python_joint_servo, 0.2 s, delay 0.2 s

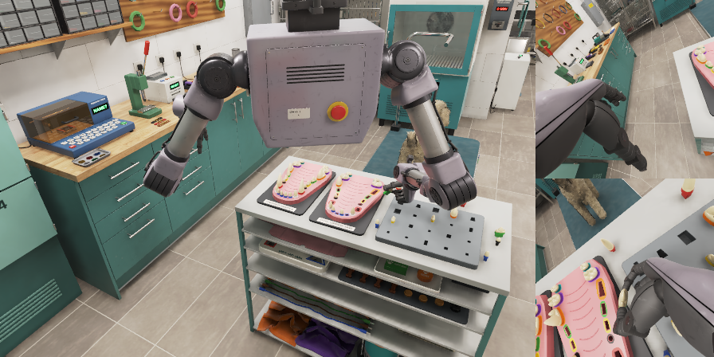R joints -27 24 100 32 -38 95, 350 -351 88, 48 70 -53, 31 -69 -65, 17, tips 16 24 109, 23 67 110, 5 44 63, -12 43 56, -28 40 51. L joints -6 35 124 25 -76 19, 445 380 298, 0 0 -100, -100 0 0, 96, tips 15 12 123, 26 -105 124, 5 -106 125, -16 -106 122, -40 -102 103. Torso joints 702. Base. Camera -872 98 922, 85 2 -52, -1 -100 -5
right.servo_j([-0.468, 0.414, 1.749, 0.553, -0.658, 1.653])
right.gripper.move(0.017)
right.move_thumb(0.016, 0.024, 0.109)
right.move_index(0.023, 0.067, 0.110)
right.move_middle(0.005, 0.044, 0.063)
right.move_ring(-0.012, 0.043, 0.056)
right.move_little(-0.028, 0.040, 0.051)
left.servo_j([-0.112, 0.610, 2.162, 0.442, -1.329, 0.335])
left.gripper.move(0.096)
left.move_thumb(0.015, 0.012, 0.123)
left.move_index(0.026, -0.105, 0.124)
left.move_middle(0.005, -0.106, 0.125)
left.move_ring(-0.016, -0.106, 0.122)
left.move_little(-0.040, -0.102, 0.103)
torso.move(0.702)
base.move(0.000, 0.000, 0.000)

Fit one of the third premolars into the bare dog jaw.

right.servo_j([-0.375, 0.152, 1.701, 0.003, -0.619, 1.398])
right.gripper.move(0.001)
right.move_thumb(0.017, 0.029, 0.107)
right.move_index(0.022, 0.060, 0.107)
right.move_little(-0.027, 0.040, 0.051)
left.servo_j([-0.112, 0.611, 2.161, 0.444, -1.328, 0.335])
